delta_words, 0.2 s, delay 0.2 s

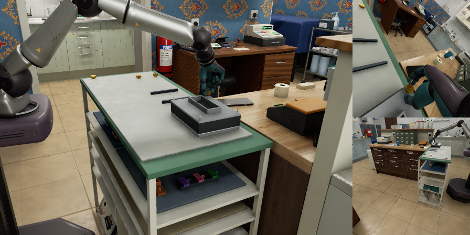R 122 351 1068, 0 100 -1, 52 1 85, 31, tips 15 23 124, 24 70 125, 6 70 125, -10 41 65, -22 40 59. Base. Camera 1294, 1 40 92, 100 -2 0

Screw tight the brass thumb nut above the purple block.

R right 2 near 2 tipaway 1 ccw 40 close 1t500500500i500500500m500500500r500499500l501499501 B500500500
